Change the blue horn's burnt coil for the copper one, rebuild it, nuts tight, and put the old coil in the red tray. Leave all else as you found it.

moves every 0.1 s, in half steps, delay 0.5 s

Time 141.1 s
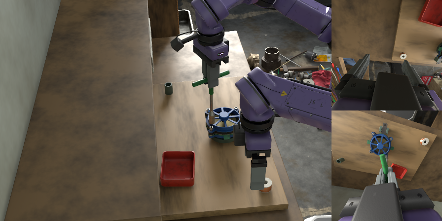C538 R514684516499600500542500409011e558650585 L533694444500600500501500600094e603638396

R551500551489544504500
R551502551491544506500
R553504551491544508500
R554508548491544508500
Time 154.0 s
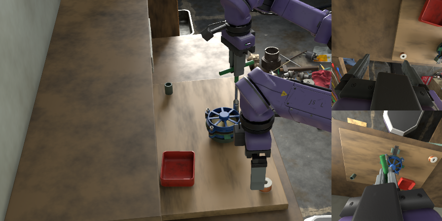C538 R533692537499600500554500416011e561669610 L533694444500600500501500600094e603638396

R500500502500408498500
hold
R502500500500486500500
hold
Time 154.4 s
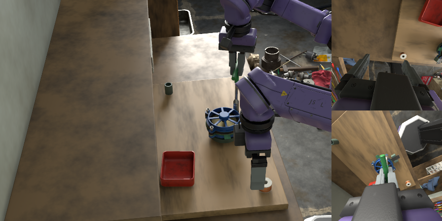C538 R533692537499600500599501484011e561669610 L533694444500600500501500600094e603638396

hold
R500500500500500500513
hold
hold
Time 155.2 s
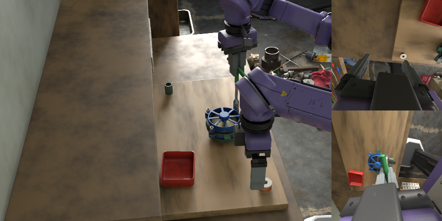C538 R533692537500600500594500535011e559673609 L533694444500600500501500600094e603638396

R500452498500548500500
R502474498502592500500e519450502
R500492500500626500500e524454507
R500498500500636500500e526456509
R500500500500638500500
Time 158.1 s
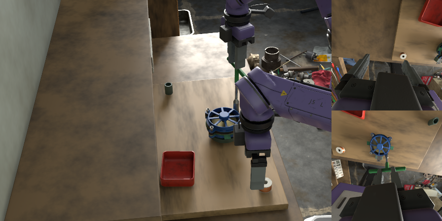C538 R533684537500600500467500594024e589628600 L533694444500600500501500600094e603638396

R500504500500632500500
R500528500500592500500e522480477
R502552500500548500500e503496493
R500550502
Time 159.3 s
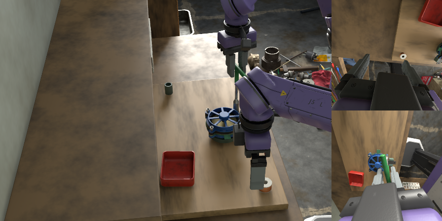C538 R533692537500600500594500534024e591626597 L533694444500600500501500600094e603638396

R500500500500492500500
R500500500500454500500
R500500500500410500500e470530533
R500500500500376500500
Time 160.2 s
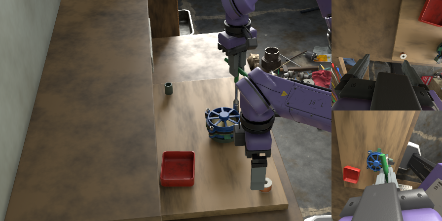C538 R533692537500600500584500555011e589627599 L533694444500600500501500600094e603638396

R500500500498362500500
R500500500498362500500e463554520
R500500500496362501500
R500500498498362500500e466552513
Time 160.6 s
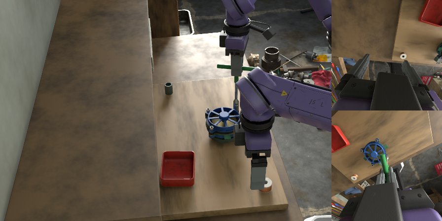C538 R533692537501600500516500599011e581636606 L533694444500600500501500600094e603638396

R500500498498362500500
R500500498498362500500e469552508
R500500498498362500500
R500500498498362498500e470554504
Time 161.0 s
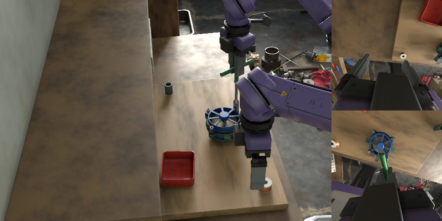C538 R533692537501600501437500578011e575644609 L533694444500600500501500600094e603638396

R502500498498362498500
R502500498498362498500e471556500
R502500498498362498500
R502500498498362498500
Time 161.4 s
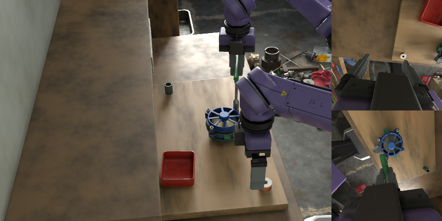C538 R533692537500600502400500505011e569653611 L533694444500600500501500600094e603638396

R502500500498364498500
R502500500498364498500e489524498
R502500500498362498500e498508502
R502500500500362498500e502496502
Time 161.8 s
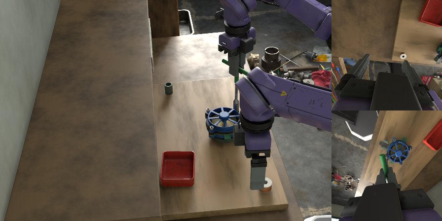C538 R533692537499600501429501429011e564661611 L533694444500600500501500600094e603638396

R502500500500362498500e500502502
R502500500500362498500e500502500
R502500500500362498500e500500500
R502500500500362500500e500498498
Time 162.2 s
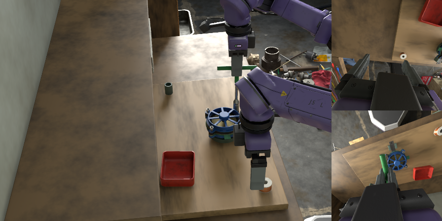C538 R533692537499600501504501400011e560669610 L533694444500600500501500600094e603638396

R502500500500362500500
R500500500500368500500
R500500500500408500500
R500500500500452500500
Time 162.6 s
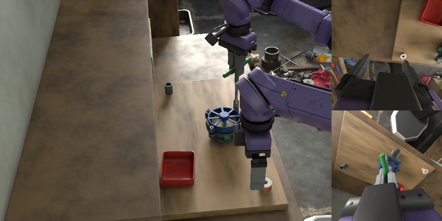C538 R533692537499600500577500436011e561669610 L533694444500600500501500600094e603638396

hold
hold
hold
R500500500500502500513
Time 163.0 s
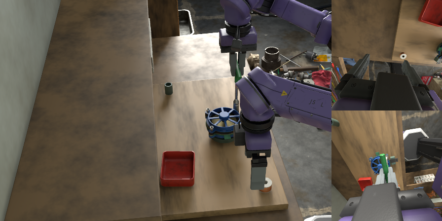C538 R533692537499600500600501504011e560671609 L533694444500600500501500600094e603638396

hold
hold
hold
R500494500
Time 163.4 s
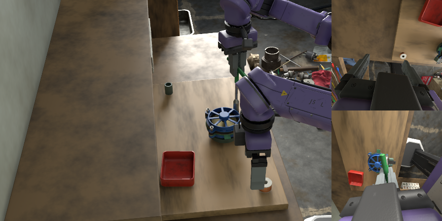C538 R533692537500600500594500535011e559672609 L533694444500600500501500600094e603638396

R500470500
R500448500500506500500
R500450500500546500500
R502472500500590500500
R500492500500626500500
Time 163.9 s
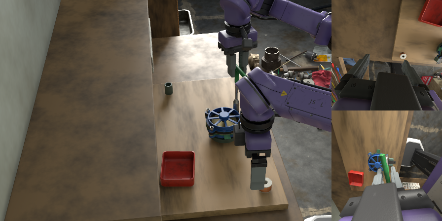C538 R533692537500600500594500534024e559672609 L533694444500600500501500600094e603638396

R500498502500636500500e528454509
R498500502500638500500
R500500500500638500500
R500500500500638500500
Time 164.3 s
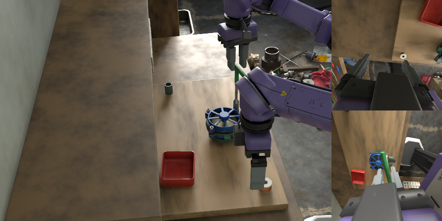C538 R533685537500600500596500528024e560666608 L533694444500600500501500600094e603638396

R500498500500638500500e533452500
R500498500500638500500
R500498500500638500500
R500500500500638500500e537452491
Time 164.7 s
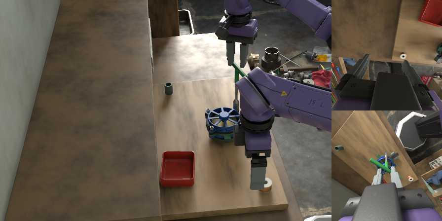C538 R533684537500600500588500452024e565658610 L533694444500600500501500600094e603638396

R502500500500636500500
R502500500502636500500
R500498500502638500500e537452480
R500498500502638500500
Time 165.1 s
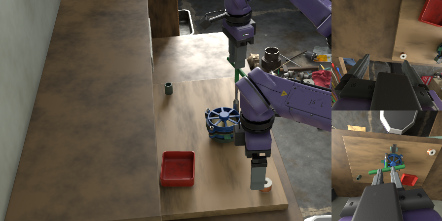C538 R533684537500600500523500403024e571649610 L533694444500600500501500600094e603638396

R500500500500638500500
R500500500500638500500e543454471
R500500500500638502500
R500498500500638500500e533468473
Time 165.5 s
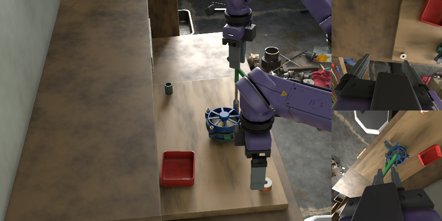C538 R533685537500600500443500418024e578640608 L533694444500600500501500600094e603638396

R500498500500638500500e516486487
R500500500500638500500e500500500
R500500502500638500500e496504503
R500500502500638500500e498500502
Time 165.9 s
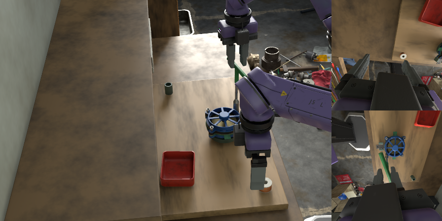C538 R533685537500600500401500488024e585632603 L533694444500600500501500600094e602638396

R500500500500638500500e500500500
R500500500500638500500e502498498
R500500500500638500500e502500498
R500500500500638500500e502498500
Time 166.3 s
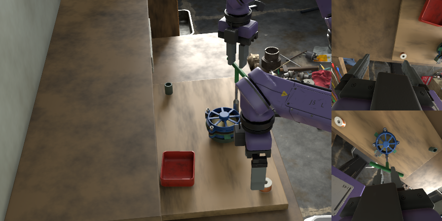C538 R533684537500600500424500566024e589628600 L533694444500600500501500600094e603638396

R500500500500638500500e502498500
R500500500500638500500e505494495
R500504500500630500500
R500528500500592500500e514488487
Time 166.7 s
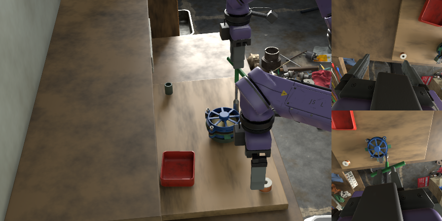C538 R533684537500600500498500600024e589628600 L533694444500600500501500600094e603638396

R500552500e501498496
R502550500e489508508
hold
hold
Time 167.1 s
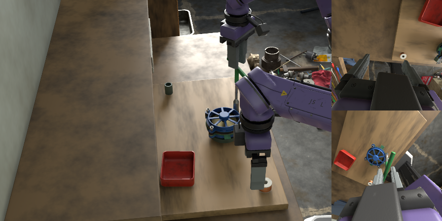C538 R533684537500600500573500569024e589627600 L533694444500600500501500600094e603638396

hold
R502500498500500500500
R500500500500500500476
hold
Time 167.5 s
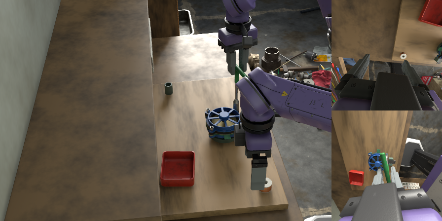C538 R533691537500600500594500534024e590626598 L533694444500600500501500600094e603638396

hold
hold
R500500500500492500500
R500500500500454500500
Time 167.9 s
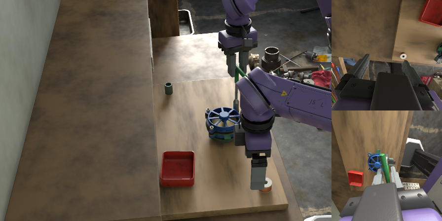C538 R534692537500600500594500534024e590626598 L533694444500600500501500600094e602638396

R500500500500410500500e469532531
R500500500500376500500
R498500502498364500500e455552542
R498500502498362500500
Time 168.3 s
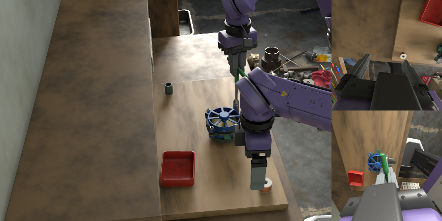C538 R533692537500600500594500534011e590626598 L533694444500600500501500600094e603638396

R500500500498362500500e458554533
R500500500498362500500
R500500498500362500500e460552522
R500500498498362500500
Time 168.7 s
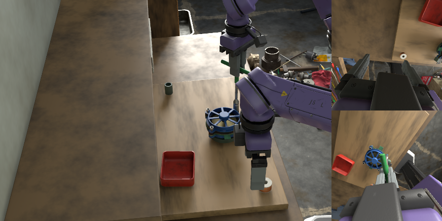C538 R534692537500600500563499577011e586630602 L533694444500600500501500600094e603638396

R500500498498362500500e464552515
R500500500498362498500
R500500498498362498500e465552511
R500500498498362498500
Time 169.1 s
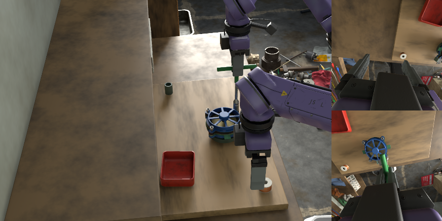C538 R534692537500600500485500599011e579639608 L533694444500600500501500600094e603638396

R502500498498362500500e467554509
R502500500498362500500
R502500498498362498500e470556502
R500500498498362498500
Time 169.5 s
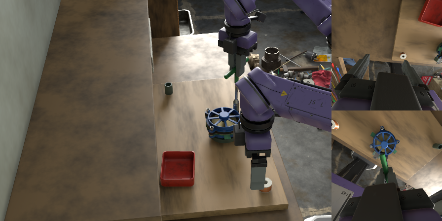C538 R533692537500600501416500555011e573647610 L533694444500600500501500600094e603638396

R502500498498362498500
R502500500498362498500e475552495
R502500500498362498500e479546496
R502500500498364498500e487530496
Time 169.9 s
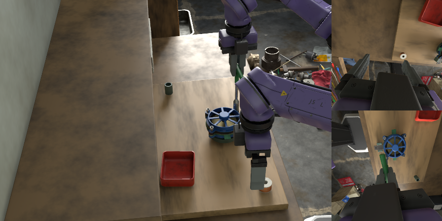C538 R533692537499600501403500474011e567656611 L533694444500600500501500600094e602638396

R502500498500364498500e496510499
R502500498500362498500e498504498
R502500500500362498500e498504498
R502500500500362498500e500502502
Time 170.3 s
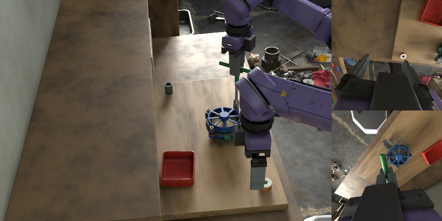C538 R533692537499600501455500411011e563664611 L533694444500600500501500600094e603638396

R502500500500362498500e500502502
R502500500500362498500e500500500
R502500500500362498500e498504498
R502500500500362498500
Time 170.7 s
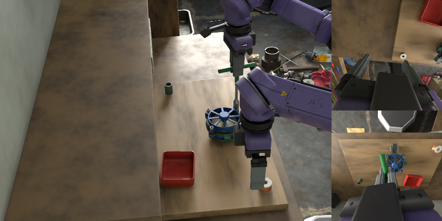C538 R533692537499600500535501406011e561668610 L533694444500600500501500600094e603638396

R502500502500368500500
R502500502500408500500
R500500502500452500500
R500500500
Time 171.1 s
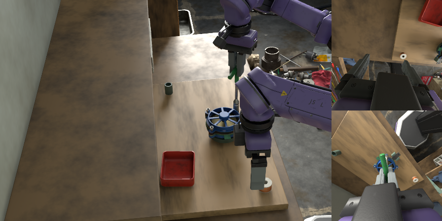C538 R533692537499600500593501463011e561669610 L533694444500600500501500600094e603638396

hold
hold
R500500500500502500513
hold
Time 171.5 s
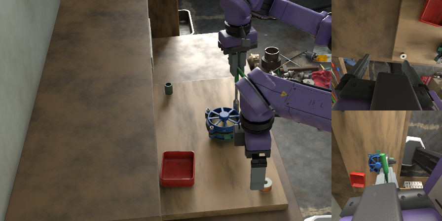C538 R533692537500600500595500532011e559672609 L533694444500600500501500600094e603638396

hold
hold
R500484500
R500456500
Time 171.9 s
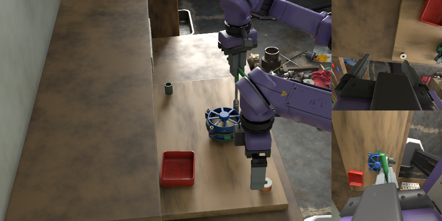C538 R533692537500600500594500535011e559673609 L533694444500600500501500600094e603638396

R500446500500524500500
R500460500500568500500e516448499
R500484500500610500500e522454506
R500496500500632500500e524458509
R498500502500638500500
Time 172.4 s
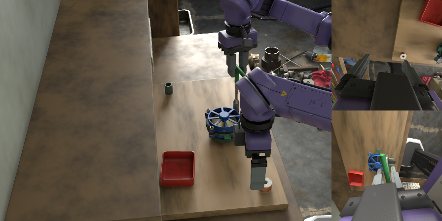C538 R533692537500600500594500534024e559673609 L533694444500600500501500600094e603638396

R500500500500638500500
R500500500500638500500
R500498500500638500500e533450502
R500498500500638500500
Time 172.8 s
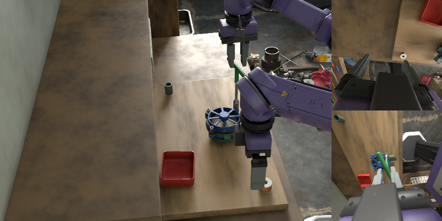C538 R533684537500600500600500502024e561664608 L533694444500600500501500600094e603638396

R500498500500638500500
R500500500500638500500e535452493
R500500500500638500500
R500500500500638500500
